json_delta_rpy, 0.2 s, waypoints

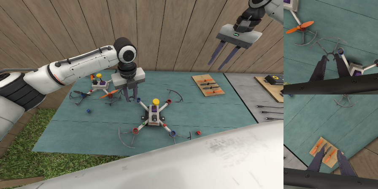R 470 -500 202, 0 0 -100, 91 42 0, 45. L 432 -28 98, -1 1 -100, 15 -99 -1, 32. Base. Camera 142 -17 514, 58 -14 -80, -23 -97 0

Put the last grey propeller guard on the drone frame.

{"right": {"position": {"x": 0.0, "y": 0.0, "z": 1.0}, "rotation": {"roll": 0.2, "pitch": 0.0, "yaw": 0.1}}, "left": {"position": {"x": 8.4, "y": -29.6, "z": -4.0}, "rotation": {"roll": -0.6, "pitch": -0.3, "yaw": 14.5}, "grip": 0.16}, "base": {"forward": -0.1, "left": 0.0, "turn_left": 0.0}}
